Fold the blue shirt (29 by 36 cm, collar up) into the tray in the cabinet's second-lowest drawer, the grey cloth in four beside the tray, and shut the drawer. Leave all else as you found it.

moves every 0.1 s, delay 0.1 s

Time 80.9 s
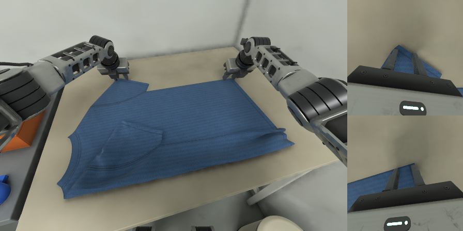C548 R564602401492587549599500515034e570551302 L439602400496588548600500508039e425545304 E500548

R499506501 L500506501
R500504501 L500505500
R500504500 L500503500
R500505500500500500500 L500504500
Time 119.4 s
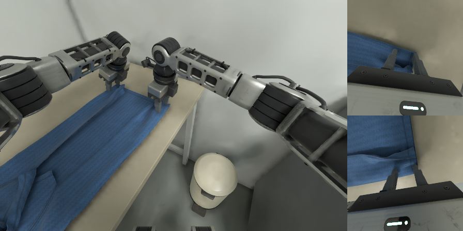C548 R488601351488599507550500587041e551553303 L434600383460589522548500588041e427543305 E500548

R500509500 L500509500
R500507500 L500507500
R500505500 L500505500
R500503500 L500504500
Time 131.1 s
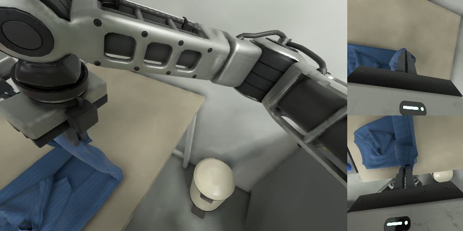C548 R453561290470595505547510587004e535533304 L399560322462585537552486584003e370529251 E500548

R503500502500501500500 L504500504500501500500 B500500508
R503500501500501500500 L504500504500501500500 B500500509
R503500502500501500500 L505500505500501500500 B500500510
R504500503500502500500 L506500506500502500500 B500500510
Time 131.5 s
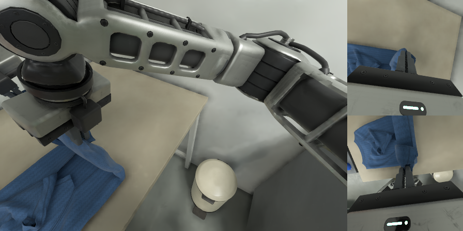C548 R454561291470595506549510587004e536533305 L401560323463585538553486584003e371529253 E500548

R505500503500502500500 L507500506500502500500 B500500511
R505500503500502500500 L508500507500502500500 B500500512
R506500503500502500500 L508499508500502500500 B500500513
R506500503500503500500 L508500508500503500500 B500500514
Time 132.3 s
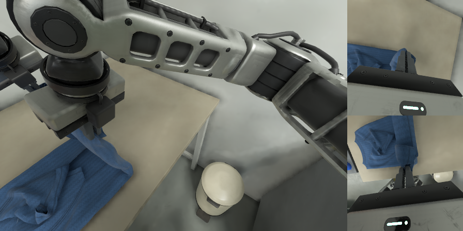C548 R459561294470595508555510583004e542534305 L409560330466585540559486579003e374530262 E500548

R509500505500503500500 L512499510500503500500 B500500518
R509500505500503500500 L514499510500504500500 B500500518
R509500504500503500500 L515500511500504500500 B500500519
R510500504500504500500 L514500511501503500500 B500500520
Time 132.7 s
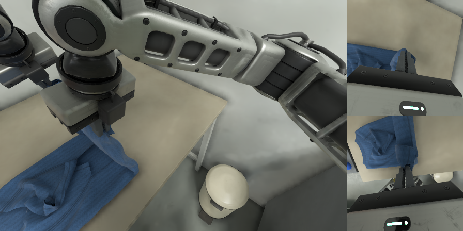C548 R463561296470595510559510580004e545534306 L414560335468585542563487576003e377531268 E500548

R510500504500504500500 L515500511501504500500 B500500521
R510500504500504500500 L516500511500504500500e508497514 B500500521
R511500505500504500500 L517500511500504500500 B500500521
R512500505499504500500 L518500512500504500500 B500500522
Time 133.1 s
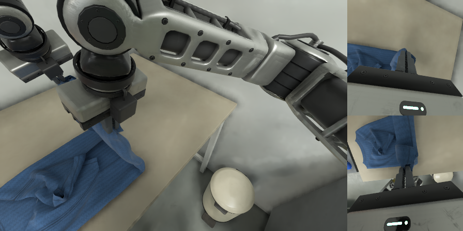C548 R468561298471595512564510576004e549534306 L421560339470585544568487572003e380530275 E500548

R512500504499504500500 L518500512500504500500 B500500523
R512500504500505500500 L518500511500505500500 B500500523
R512499504500505500500 L519500510500505499500 B500500523
R513499504500504499500 L520500511501505499500 B500500523
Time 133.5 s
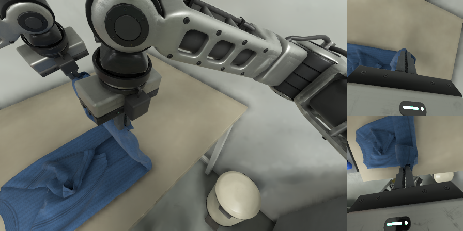C548 R472561299472595513568511572004e553535307 L428560344473585545572487568003e385530280 E500548

R513500504500505499500 L521500511501505500500 B500500524
R513500504500505500500 L521500510500505500500 B500500525
R513500504500505500500 L521500510500504500500 B500500525
R514500503500505500500 L522500511500505500500 B500500524
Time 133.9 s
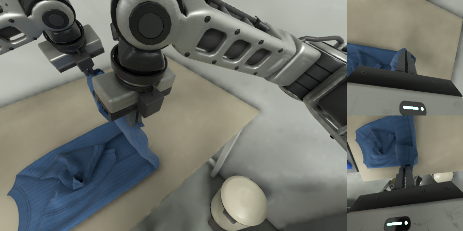C548 R479561301473595515574510567004e559535306 L438560349477585547577486562003e391531287 E500548

R514500503500505500500 L523500510500505500500 B500500525
R515500503500505500500 L523499509500505500500 B500500525
R514500502500505500500 L522500509501505500500e515496512 B500500525
R514500502500505500500 L523500509501505500500 B500500525
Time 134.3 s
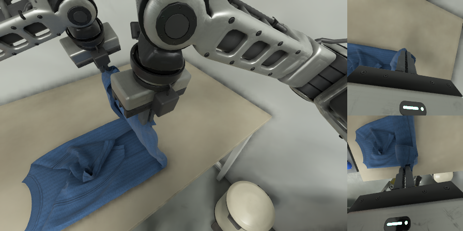C548 R485561302474595517579510561004e564536305 L448560353480585549582486556003e397531293 E500548

R514500502500505500500 L524500508500505500500 B500500525
R515500502500505500500 L524500508500505500500 B500500525
R515500502500505500500 L524500507500505499500 B500500525
R514500501500505500500 L524499507500505499500 B500500525
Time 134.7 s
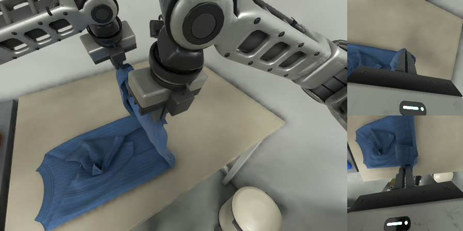C548 R491561303476595519583510555004e570536304 L459560357484585550586486550003e404530298 E500548

R514500501500505500500 L524500506500505500500 B500500525
R515500501500505500500e513496496 L524500506501505500500 B500500525
R515500500500505500500 L524500506501505500500 B500500524
R514500500500505500500 L524500505500505500500 B500500524
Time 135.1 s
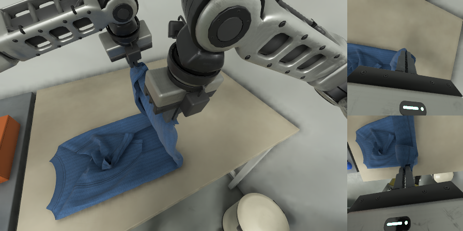C548 R498561304477595521587510548004e576537303 L469560359488585552589486543003e412530302 E500548

R514500500499505500500 L524500504500505500500 B500500524
R514500499500505500500 L523499504500505500500 B500500524
R514500499500504499500 L523500504500505500500 B500500523
R514500499500504499500 L524500503500505499500 B500500522
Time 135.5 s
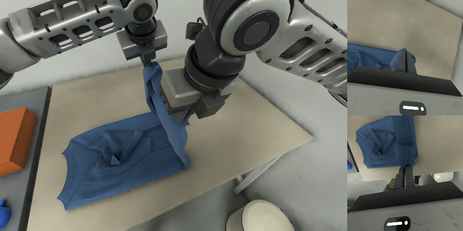C548 R504561303479595523590510542004e581537301 L480560361492585552592487537003e419530305 E500548

R514500499500505500500 L524500502500505500500e515497505 B500500522
R513500499500505500500 L522500502501505500500e516494504 B500500522
R513500498500504500500 L522499502501504500500e516498504 B500500521
R512500498500504500500 L521500501500504499500e517500504 B500500520
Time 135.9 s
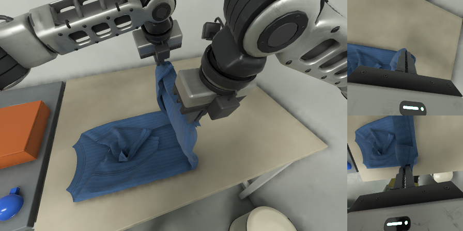C548 R509561303481595524593510535004e586537299 L490560362496585553595486530003e426528307 E500548

R512500498500505500500 L521500501500504500500 B500500520
R512500498500505500500 L520500500500505500500 B500500520
R512500498500504500500 L520499500500504500500 B500500519
R511500498500504500500 L520500500500504500500 B500500518
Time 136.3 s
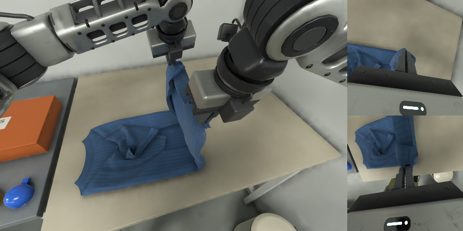C548 R515561302482595526595510529004e590537297 L499560362499585553596486524003e433528308 E500548

R511500497499503500500 L519500500500504500500 B500500517
R510500497499503500500 L517500500500504499500 B500500517
R510500498500504500500 L517500499500504499500 B500500516
R509500498500504500500 L517500499501503500500 B500500515
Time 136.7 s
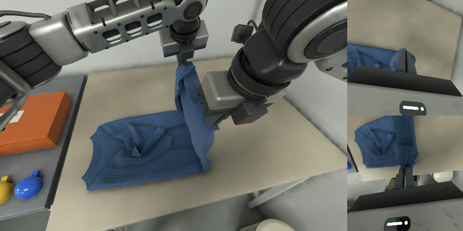C548 R519561301484595526597510524004e594537294 L507560362502585553597486518003e439528308 E500548

R509500497500503500500 L517500499501503500500 B500500514
R509500497500503500500 L515500499500503500500 B500500513
R508500498500503500500 L514500498500503500500 B500500512
R507500498500503500500 L514499498500503500500 B500500512
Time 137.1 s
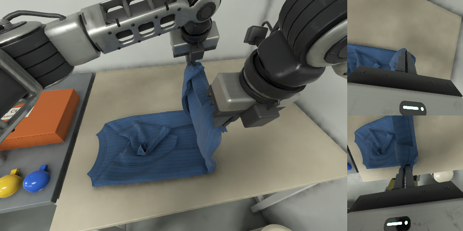C548 R523561300485595527598510519004e598537292 L514560361505585553598486513003e444528308 E500548

R507499498 L512499499500502500500 B500500511
R506499498500502500500 L511500499500502500500 B500500510
R506500498500502500500 L511500499500502500500e507496499 B500500509
R506500498500502500500 L510500498500502500500 B500500508
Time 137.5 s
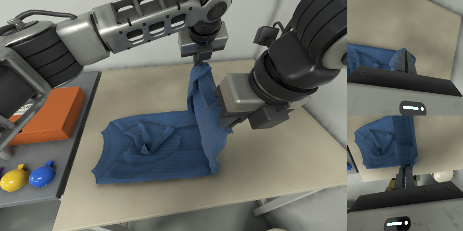C548 R526561299486595527598510515004e600537290 L519560361506585552599487510003e449528308 E500548

R505500498500502500500 L509500498500502500500 B500500507
R504500498500502500500 L508500499500502500500 B500500506
R504500498 L507500499 B500500505
R504500498500501500500 L506500499500501499500 B500500504
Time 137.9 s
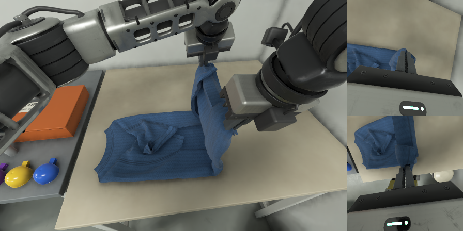C548 R528561298486595528599510513004e602536289 L523560360508585552599487507003e452527308 E500548

R503500499500501500500 L505500499 B500500503
R502500499500501500500 L504500499500501500500
R502500499500501500500 L504500500 B500500501
L503500500501501500500
